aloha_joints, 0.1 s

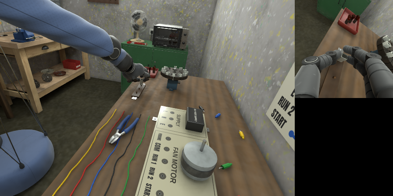R joints 55 59 -84 83 -16 12 119, 900 -373 58, 56 59 -58, 83 -34 44, 6, tips 0 -17 176, 15 7 176, -15 17 179. Torso joints 862. Base. Camera 597 -1157 407, 36 79 -49, 93 -37 8
[0.965, 1.038, -1.460, 1.457, -0.281, 0.214, 2.080, 0.04, 0.000, -0.017, 0.176, 0.015, 0.007, 0.176, -0.015, 0.017, 0.179, 0.862, 0.000, 0.000, 0.000]

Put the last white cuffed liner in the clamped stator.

[0.983, 1.064, -1.450, 1.509, -0.294, 0.174, 2.115, 0.00, 0.000, -0.010, 0.174, 0.015, 0.005, 0.176, -0.015, 0.009, 0.176, 0.862, 0.000, 0.000, 0.000]
